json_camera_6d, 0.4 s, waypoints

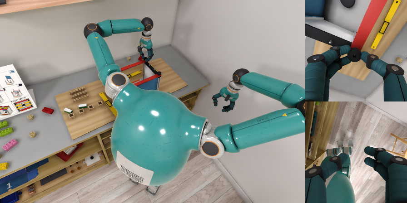R 374 26 945, -8 58 81, 84 47 -26, 31, tips 0 -25 145, 12 23 147, -12 23 147. L -50 -295 1152, -8 61 79, -82 -49 30, 16, tips 0 16 144, 12 -18 146, -12 -16 146. Base. Camera 1001, 8 -60 -79
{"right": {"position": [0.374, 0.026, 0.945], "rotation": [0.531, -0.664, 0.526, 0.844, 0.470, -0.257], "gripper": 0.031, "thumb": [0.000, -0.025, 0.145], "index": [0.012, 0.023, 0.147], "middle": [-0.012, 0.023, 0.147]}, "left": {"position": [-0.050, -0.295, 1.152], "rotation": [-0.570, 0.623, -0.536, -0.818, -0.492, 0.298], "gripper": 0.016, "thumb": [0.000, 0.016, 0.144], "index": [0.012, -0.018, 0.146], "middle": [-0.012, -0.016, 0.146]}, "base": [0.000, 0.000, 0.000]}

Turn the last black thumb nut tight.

{"right": {"position": [0.374, 0.026, 0.945], "rotation": [0.531, -0.664, 0.526, 0.844, 0.471, -0.257], "gripper": 0.030, "thumb": [0.000, -0.024, 0.145], "index": [0.012, 0.023, 0.146], "middle": [-0.012, 0.023, 0.146]}, "left": {"position": [-0.048, -0.295, 1.152], "rotation": [-0.996, -0.007, -0.091, -0.050, -0.793, 0.608], "gripper": 0.001, "thumb": [0.000, 0.005, 0.140], "index": [0.012, -0.008, 0.143], "middle": [-0.012, -0.007, 0.143]}, "base": [0.000, 0.000, 0.000]}
